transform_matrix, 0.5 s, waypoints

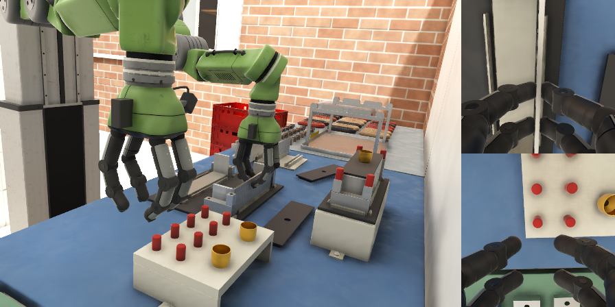R 626 -376 137, 0 -1 -100, 100 2 0, 28, tips 18 -22 146, 18 22 147, -18 22 147, -18 -23 147. L 609 1 58, 1 0 -100, 100 3 1, 0, tips 18 7 146, 18 -7 147, -18 -8 146, -18 7 146. Base. Camera 912 -691 325, -46 85 -27, 87 49 8
right matrix: -0.016 1.000 0.003 0.626 1.000 0.016 -0.006 -0.376 -0.006 0.003 -1.000 0.137; gripper: 0.028; thumb: 0.018 -0.022 0.146; index: 0.018 0.022 0.147; middle: -0.018 0.022 0.147; ring: -0.018 -0.023 0.147
left matrix: -0.027 1.000 0.008 0.609 1.000 0.027 -0.003 0.001 -0.003 0.008 -1.000 0.058; gripper: 0.000; thumb: 0.018 0.007 0.146; index: 0.018 -0.007 0.147; middle: -0.018 -0.008 0.146; ring: -0.018 0.007 0.146
base: 0.000 0.000 0.000

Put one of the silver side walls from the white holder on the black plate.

right matrix: -0.016 1.000 0.002 0.626 1.000 0.016 -0.006 -0.376 -0.006 0.002 -1.000 0.137; index: 0.018 0.022 0.146; ring: -0.018 -0.022 0.147
left matrix: -0.027 1.000 0.006 0.609 1.000 0.027 -0.004 0.001 -0.004 0.006 -1.000 0.068; gripper: 0.012; thumb: 0.018 0.016 0.147; index: 0.018 -0.016 0.147; middle: -0.018 -0.017 0.146; ring: -0.018 0.016 0.147
